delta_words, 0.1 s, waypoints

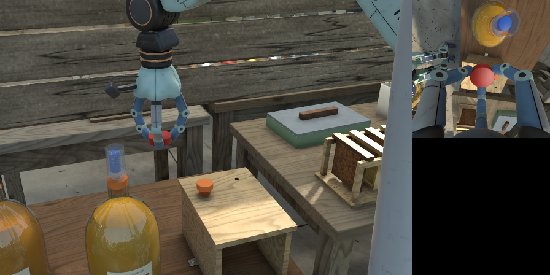R -89 383 776, 0 100 0, -1 0 100, 38, tips 0 -25 145, 25 15 145, -23 14 145. Base. Camera 1406, 0 44 90, 100 -1 0

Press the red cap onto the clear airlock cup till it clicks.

R left 49 up 15 near 6 tipleft 1 close 14t500531483i461477471m538478473 B500500500
